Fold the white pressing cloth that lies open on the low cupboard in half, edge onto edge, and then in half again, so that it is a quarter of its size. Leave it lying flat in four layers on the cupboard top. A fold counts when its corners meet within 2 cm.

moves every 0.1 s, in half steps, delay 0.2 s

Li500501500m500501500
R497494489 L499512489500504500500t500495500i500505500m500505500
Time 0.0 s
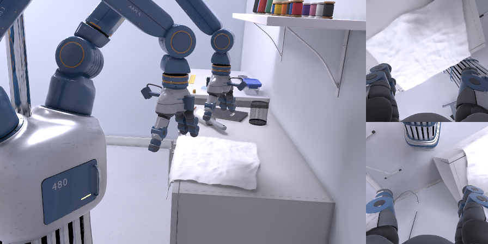C517 R499570453500600500554500584115t500428616i515570617m485570617e433478437 L532575533500600500446500416115t500572616i515429617m485429617e473472543

R492488471 L495532474500508500500i500505500m500505500
R486482454 L493550459500512500500t500495500i500505500m500505500
R483476443 L491560450500516500500t500496500i500504500m500504500
R481474441 L492566446500518500500t500496500i500504500m500504500
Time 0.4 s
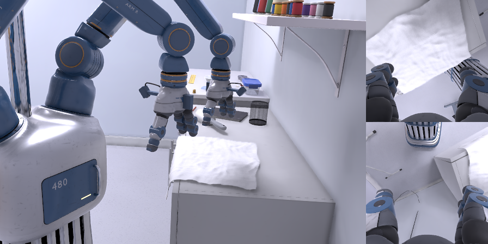C517 R497568447500600500554500584115t500428616i515570617m485570617e430476434 L532581528500600500441500419110t500567616i515435618m485435618e477474541

R482474439 L490568445500518500500t500498501i500501501m500501501
R482476439 L490568445500518500500t500489503i500508502m500508502
R482476439 L491564450500516500500t500498500i500501500m500501500
R482474439 L493558459499514498500t500491501i500507501m500507501
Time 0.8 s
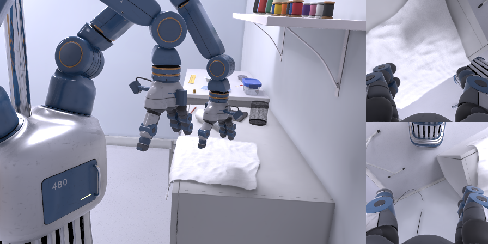C517 R493562434500600500554500584115t500428616i515570617m485570617e424474428 L530597516499600500431500428102t500563617i515438618m485438618e486481533

R482474437 L496552470499510498500t500484501i500513501m500513501
R481474441 L497544482500506500500t500503498i500498498m500498498
R484476446 L498536493t500499499i500501499m500501499
R486480454 L499532498t500510497i500492498m500492498
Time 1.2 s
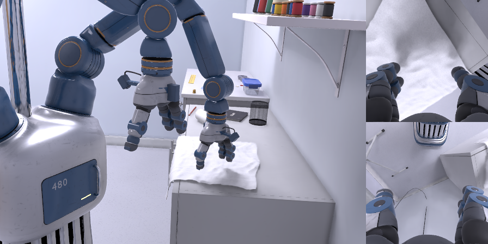C517 R489557420500600500554500584115t500428616i515570617m485570617e418472422 L529608508500600500425500434082t500552618i515447619m485447619e492488526

R489486466 L499528502i500495499m500495499
R493492479 L499524502t500506499
R498496491 L499518502
L500510500
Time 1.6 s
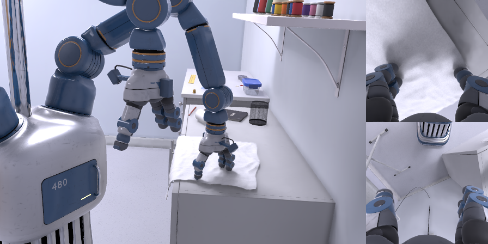C517 R487553412500600500554500584115t500428616i515570617m485570617e415472420 L529615508500600500425500434097t500560616i515441618m485441618e495493525

hold
hold
hold
hold
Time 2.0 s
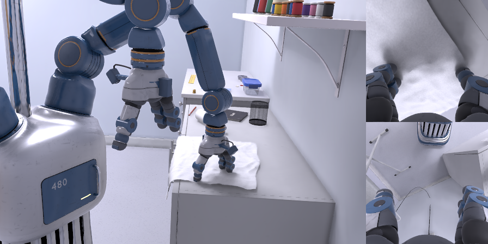C517 R487553412500600500554500584115t500428616i515570617m485570617e415472420 L529616508501600500425501434100t500562616i515439617m485440617e495493524

hold
hold
hold
L510508493499496502500
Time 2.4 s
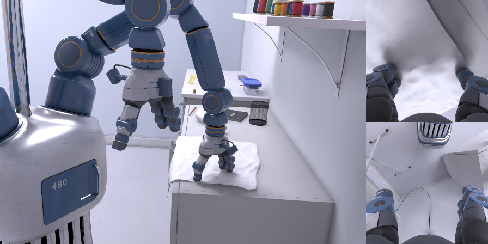C517 R487553412500600500554500584115t500428616i515570617m485570617e415472420 L529616508501600500425501434100t500562616i515439617m485440617e495493524

L521508485499490502500
L529508477499486502500i501500500
L537508473498484501500m501500500
L540508470498482499500
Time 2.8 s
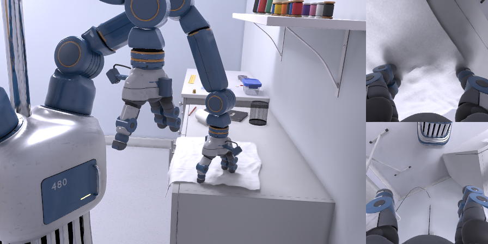C517 R487553412500600500554500584115t500428616i515570617m485570617e415472420 L533616505500600501430501429101t500562616i514439617m484439617e496495522

L540508470500482500500
L539508471499482502500i502502500e515530490
L538508475499482502500m501501500
L531508479498486499500i502502501m501502500
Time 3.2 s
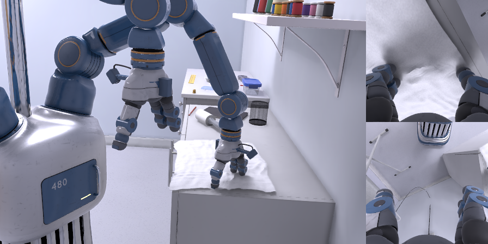C517 R487553412500600500554500584115t500428616i515570617m485570617e415472420 L542616499500600501440501420102t500563616i515438617m484438617e499500519

L521508483498492499500t500499500
R500500500 Li501502501
L503508497499498502500i501503501m501502501
Lt500499500
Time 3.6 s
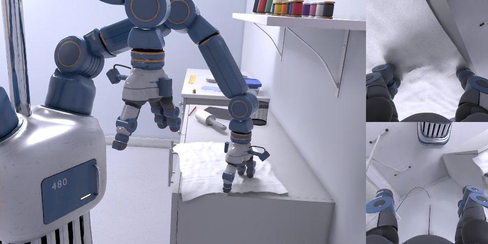C517 R487553412500600500554500584115t500428616i515570617m485570617e415472420 L546616496501600500446501416101t500562616i515438617m485439617e500503517

Lm501502501
L500506500i501504501
L500496500t500499501
L500484500m501502501
L498470499i500502501
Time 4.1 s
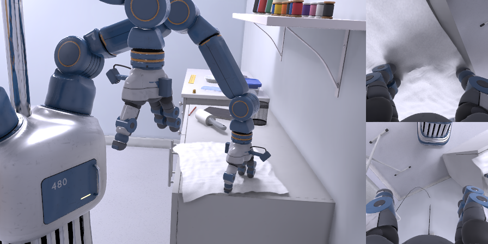C517 R487553412500600500554500584115t500428616i515570617m485570617e415472420 L547616496500600501447501416100t500562615i515439617m485439617e500503517

L494462498501502498500i500499500m499500500
L487466494508502494500m499499500
L480476490513502491500t500498499i499501499m499501499
L471486484520504487500t500496499i499503499m500504499
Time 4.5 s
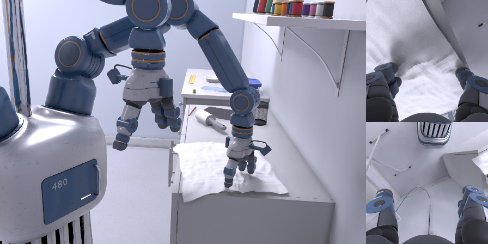C517 R487553412500600500554500584115t500428616i515570617m485570617e415472420 L546609496501600501446502416098t500561616i516441618m485441618e497497516

L462492479526504482500t500496500i499504500m500504500
L455494477529504479500t500495500i500504500m500505500
L455494477529504477500t500494501i500505501m500505501
L455496477531504478500t500498500i500502500m500502500
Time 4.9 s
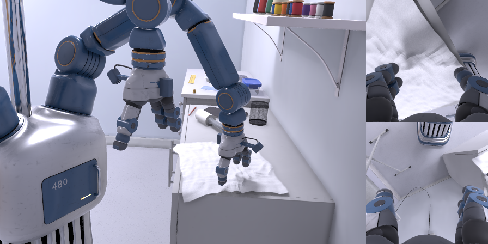C517 R487553412500600500554500584115t500428616i515570617m485570617e415472420 L539607492513598517445521419092t500558616i515444617m485444617e488491498

L456496477531506478500t500495500i500504500m500504500
L456496477531506479500t500501500i500500499m500500499
L455498477529504479500t500501500
L453500476529504479500i500499500m500499500
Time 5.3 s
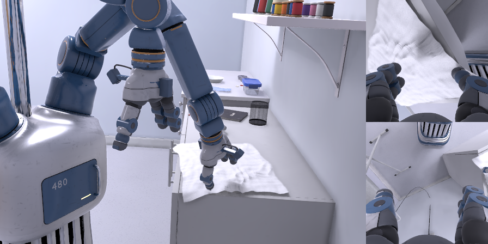C517 R487553412500600500554500584115t500428616i515570617m485570617e415472420 L529606486530588538448548430083t500553616i515447618m485447618e470494473

L451506476526504480500e418544429
L449518475518504486500e432544448
L447528473513502491500e445542460
L455530477e462532473
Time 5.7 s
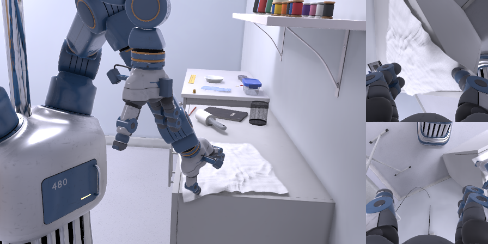C517 R487553412500600500554500584115t500428616i515570617m485570617e415472420 L519607481543573553455568443086t500555616i515447617m485447617e452503457

L465526484
L482516491
L495504496
hold
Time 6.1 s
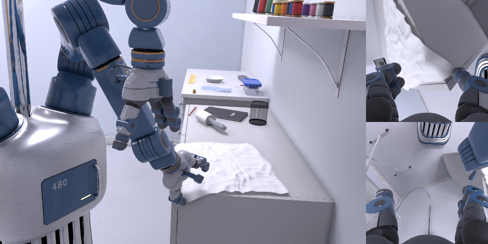C517 R487553412500600500554500584115t500428616i515570617m485570617e415472420 L510613476545569556456572446086t500555616i515447617m485447617e446508452

hold
L498510499t500496500i500505500m500505500
L499520498
L499526496t500496500i500505500m500505500
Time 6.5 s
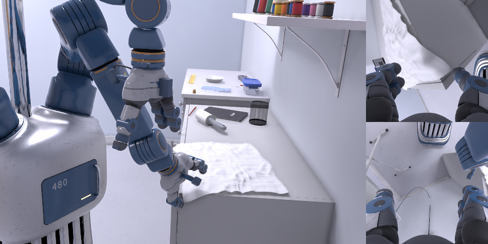C517 R487553412500600500554500584115t500428616i515570617m485570617e415472420 L510614476545570556456572446085t500554616i515447617m485447617e446509452

L500528494t500496500i500504500m500504500
L501526496t500498500i500502500m500502500
L504522501i500502500
L507514510t500499500m500502500
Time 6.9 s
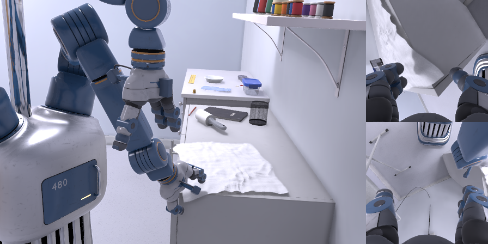C517 R487553412500600500554500584115t500428616i515570617m485570617e415472420 L510620475545569556456572446075t500550616i515452617m485452617e447515450

L512506518500498500500t500496500i500503500m500504500
L514502518t500499500i500501500m500501500
L514500516t500497500i500503500m500503500
L509496513t500500499i500501500m500501500
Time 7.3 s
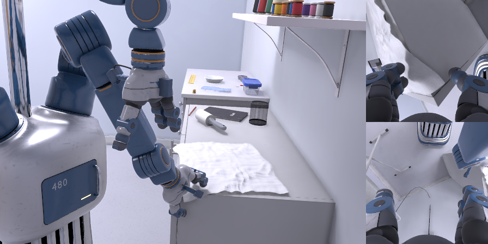C517 R487553412500600500554500584115t500428616i515570617m485570617e415472420 L512622478544570556457572446071t500548616i515454617m485454617e449517450

L504496507t500497500i500502500m500503500
L502496501t500498500i500502500
L499496498i500501500m500501500
L497496495501500498500t500496500i500503500m500503500
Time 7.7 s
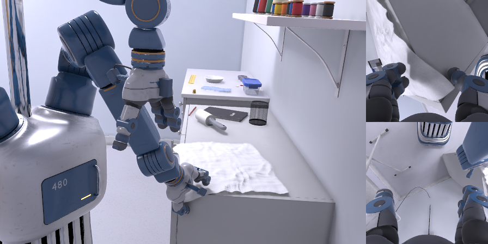C517 R487553412500600500554500584115t500428616i515570617m485570617e415472420 L514621479544570556457572446068t500546616i515455617m485456617e450517451

L497496497t500495500i500505500m500505500
L497494497t500495500
L497494497t500495500i500505500m500505500
L497496495t500495500i500505500m500505500
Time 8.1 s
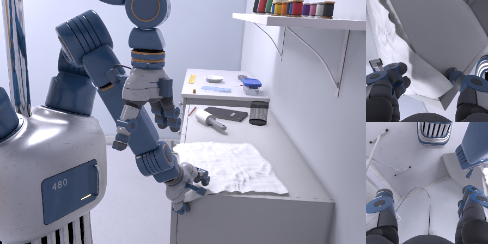C517 R487553412500600500554500584115t500428616i515570617m485570617e415472420 L513620479545569557457572446060t500542616i515459617m485459617e449516451

L497496495t500495500i500505500m500505500
L497496495t500495500i500505500m500505500
L497496497t500495500i500505500m500505500
L497496497t500495500i500505500m500505500
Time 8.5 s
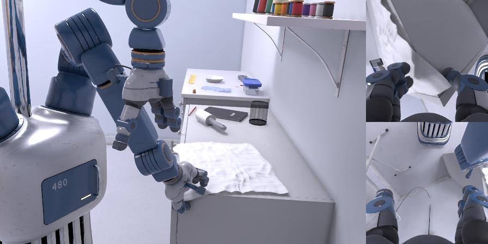C517 R487553412500600500554500584115t500428616i515570617m485570617e415472420 L513620478545569557457572446050t500537616i515464618m485464617e449515451

L497496497t500495500i500505500m500505500
L497496497498500501500t500495500i500505500m500505500
L497494497495500505500t500495500i500505500m500505500
L499494498487500511500t500495500i500505500m500505500
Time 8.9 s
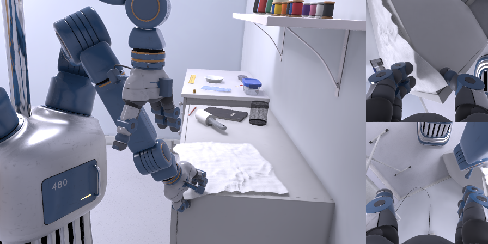C517 R487553412500600500554500584115t500428616i515570617m485570617e415472420 L512619477545570556457572445040t500531616i515469618m485470617e448514451

L498494499481500515500t500495500i500505500m500505500
L498494501478500519500t500495500i500506500m500505500
L498496499476500520500t500495500i500506500m500505500
L500496500476500520500t500494500i500506500m500505500
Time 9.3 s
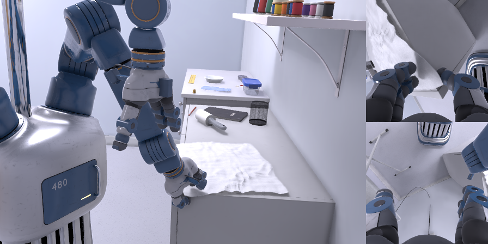C517 R487553412500600500554500584115t500428616i515570617m485570617e415472420 L511618476537581546450559437029t500526616i515474618m485475618e455505457

L500494500476500520500t500494500i500506500m500506500
L500494500476500520500t500494500i500506500m500506500
L499494502476500520500t500494500i500506500m500506500
L499494502476500518500t500494500i500506500m500506500
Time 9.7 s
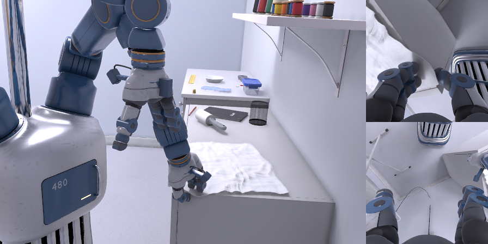C517 R487553412500600500554500584115t500428616i515570617m485570617e415472420 L511617476524592530442538428017t500520616i515480618m485480618e468496470

L501492502478500519500t500494499i500507501m500507500
L503492505479500517500t500494500i500508502m500508502
L505494505479500515500t500494499i500508500m500508501
L503496505484500514500t500495500i500508499m500507500
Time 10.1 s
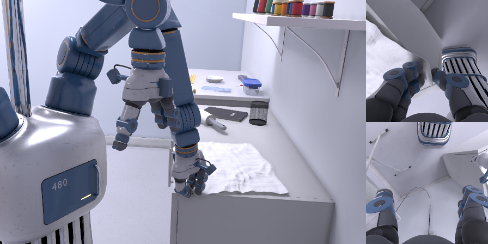C517 R487553412500600500554500584115t500428616i515570617m485570617e415472420 L512615477511599513439517423005t500513616i515486620m485486619e480491487

L501496502489500509500t500494500m500507498
L502498501495500505500t500495500
Lt500495500i500503499
L498498499
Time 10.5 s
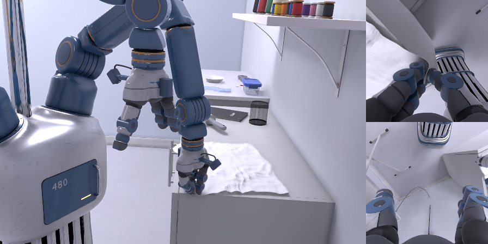C517 R487553412500600500554500584115t500428616i515570617m485570617e415472420 L513614478504600504438506422000t500508617i515491620m485491620e486490498

Lt500498499
L499500502i499504498
Lt500496498i499500500m501500500
L499500502t500493496i499502499m501502499
Lt500491495i499504498m501504498
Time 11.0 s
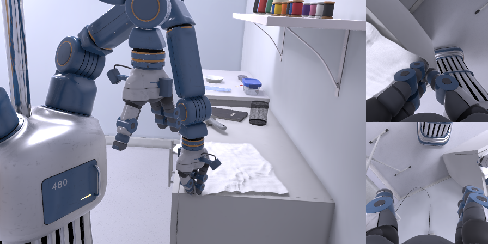C517 R487553412500600500554500584115t500428616i515570617m485570617e415472420 L513614478503600504438506422000t500507617i516492620m484491620e486490498

Lt500491494i499506497m501506497
hold
Lt500492495
hold
L502494507498500501500
L510484515495500503500
L519476528495498505500e515488558
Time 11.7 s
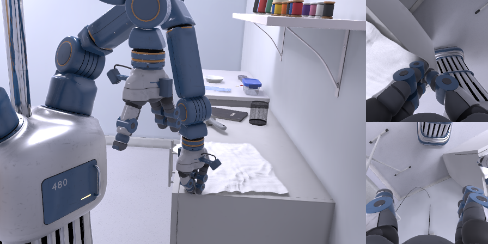C517 R487553412500600500554500584115t500428616i515570617m485570617e415472420 L513614478503600504438505422000t500505616i516492620m484491620e487490499

L527474539495496505500e515490564
L532478550497494503500e512490561
L534482557498492501500e509494557
L534488564500490500500e508496552
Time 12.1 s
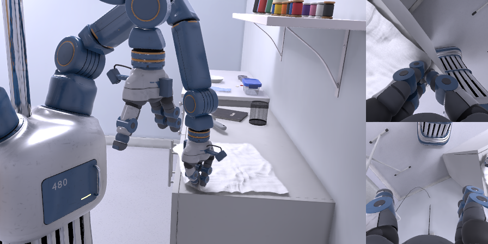C517 R487553412500600500554500584115t500428616i515570617m485570617e415472420 L517609485500600500439501421000t500505616i516492620m484491620e489487512

L535492568500490500500
L533496569500488500500
L532498571500488500500
L532498571500488500500
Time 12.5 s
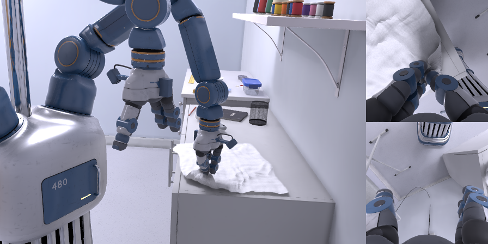C517 R487553412500600500554500584115t500428616i515570617m485570617e415472420 L525607499500600500445500416000t500505616i516492620m484491620e491487523

L532498571500488500500
L532498571501488498500
L531498569501488498500
L531498569500488500500
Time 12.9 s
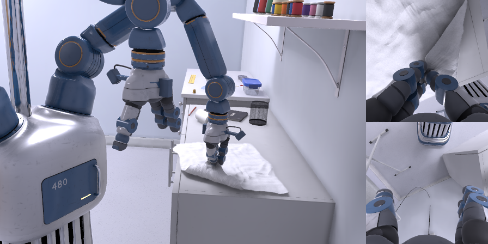C517 R487553412500600500554500584115t500428616i515570617m485570617e415472420 L532607515500600500453500412000t500505616i516492620m484491620e492488533

L532498571500488500500
L530498571500486500500
L524498569500484500500
L513498564500482500500
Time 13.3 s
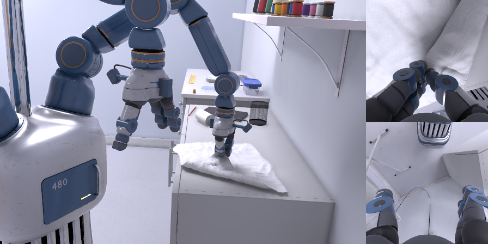C517 R487553412500600500554500584115t500428616i515570617m485570617e415472420 L539606531500600500462500407000t500505616i516492620m484491620e493491541

L500498558502476501500
L487498553502470501500
L476500547501466498500
L468500547501464498500e483488524
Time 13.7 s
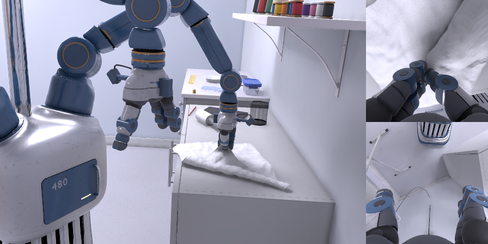C517 R487553412500600500554500584115t500428616i515570617m485570617e415472420 L541606545500600500478500402000t500505616i517492620m484491620e492491546

L463500544500464500500
L458502538499464502500
L457502534500464500500
L456504531500464500500
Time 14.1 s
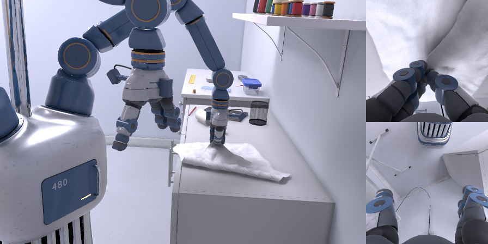C517 R487553412500600500554500584115t500428616i515570617m485570617e415472420 L533606554500600500505500400000t500505616i517492620m483491620e488489551

L455504529500464500500
L453506526500464500500
L452506522500464500500
L451506518500466500500
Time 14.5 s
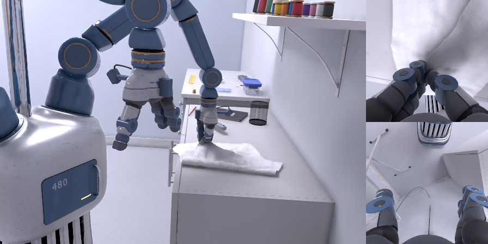C517 R487553412500600500554500584115t500428616i515570617m485570617e415472420 L524607561500600500533500406000t500505616i517492620m483491620e485486553

L452506516500466500500
L452506516500466500500
L453506514499468502500
L455506512499472502500
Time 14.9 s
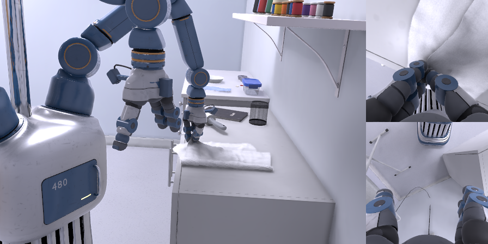C517 R487553412500600500554500584115t500428616i515570617m485570617e415472420 L513609565500600500557500418000t500505616i517492620m483491620e482484554

L457508511500474500500
L464506509500476500500
L473504507500482500500
L482502505500488500500
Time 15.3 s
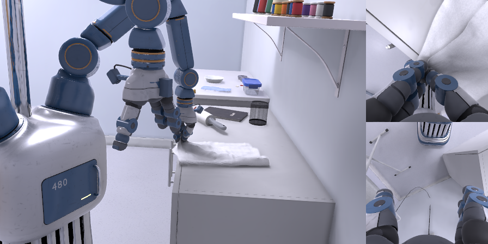C517 R487553412500600500554500584115t500428616i515570617m485570617e415472420 L503611567500600500573500432000t500505616i517492620m483491620e481483556

L491502502
hold
hold
hold
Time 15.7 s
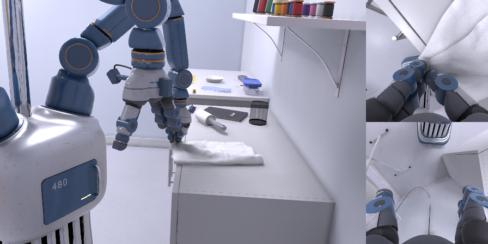C517 R487553412500600500554500584115t500428616i515570617m485570617e415472420 L500611568500600500578500438000t500504616i517492620m483491620e480483557

hold
hold
L500498500
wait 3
L498488506
L495476511
L492474514
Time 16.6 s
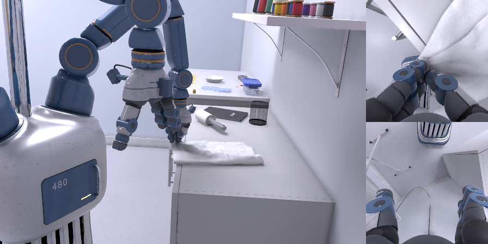C517 R487553412500600500554500584115t500428616i515570617m485570617e415472420 L500611568500600500578500438000t500504616i517492620m483491620e479482557

L487478517
L487486515
L490492512
L494496507
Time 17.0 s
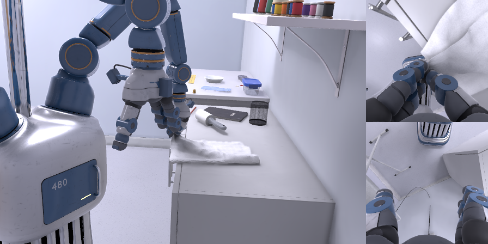C517 R487553412500600500554500584115t500428616i515570617m485570617e415472420 L498606572500600500578500438000t500504616i517492620m483491620e475479558

hold
hold
hold
hold
